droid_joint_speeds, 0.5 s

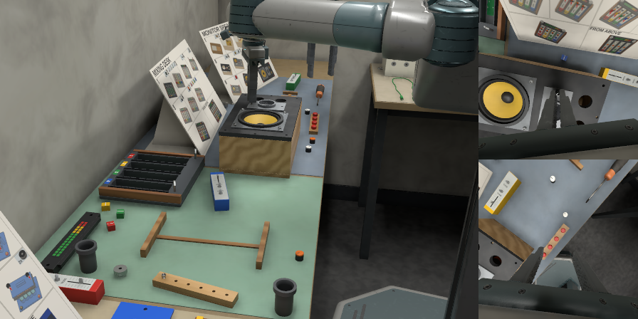R joints 111 72 -118 129 -91 79 106, 446 -383 963, 0 0 -100, -76 -65 0, 67. L joints 91 -3 -99 75 93 -82 -73, 604 -136 930, 0 0 -100, 49 -87 0, 7. Torso joints 725. Base. Camera 97 1354 1451, 31 -85 -42, -94 -35 1

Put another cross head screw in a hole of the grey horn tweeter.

[0.00, 0.00, 0.00, 0.00, 0.00, 0.00, 0.00, 0.48, -0.02, -0.01, -0.01, -0.01, -0.02, 0.01, -0.19, 1.00, 0.000, 0.000, 0.000, 0.000]
